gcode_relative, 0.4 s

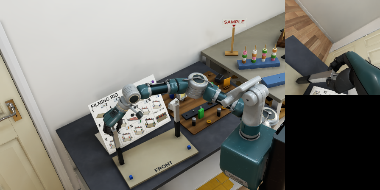R 593 270 1023, 22 -3 -98, 26 97 3, 16, tips 15 30 124, 24 61 125, 7 61 125, -10 43 56, -22 42 50. Base. Camera -286 852 2085, 57 -52 -64, -73 -67 -11

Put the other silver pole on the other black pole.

G91 G1 X-0.9 Y-0.3 Z-16.5 A-0.2 B-0.3 C-1.2 S1.6
